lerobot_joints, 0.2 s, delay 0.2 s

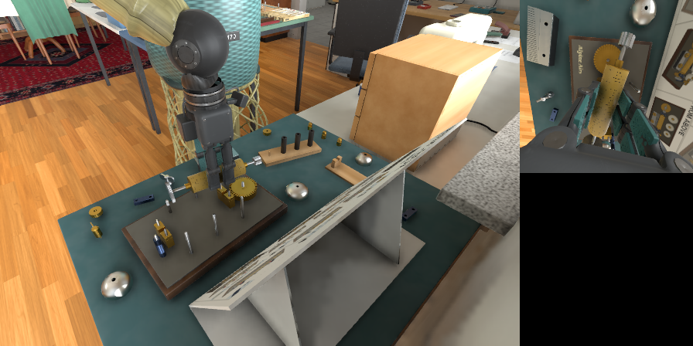R joints 135 39 31 115 -65 -55 -41, 670 -242 122, 1 1 -100, 100 3 1, 32. Torso joints 574. Base. Camera 1069 -358 470, -67 35 -65, 47 88 -1
{"j1.pos": 135.2, "j2.pos": 38.7, "j3.pos": 31.2, "j4.pos": 115.2, "j5.pos": -65.5, "j6.pos": -54.6, "j7.pos": -41.1, "grip.pos": 29, "t1.pos": 574.4, "forward.pos": 0.0, "left.pos": 0.0, "turn_left.pos": 0.0}

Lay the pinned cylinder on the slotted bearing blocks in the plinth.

{"j1.pos": 134.3, "j2.pos": 43.5, "j3.pos": 30.1, "j4.pos": 112.5, "j5.pos": -67.6, "j6.pos": -56.6, "j7.pos": -57.6, "grip.pos": 21, "t1.pos": 573.9, "forward.pos": 0.0, "left.pos": 0.0, "turn_left.pos": 0.0}
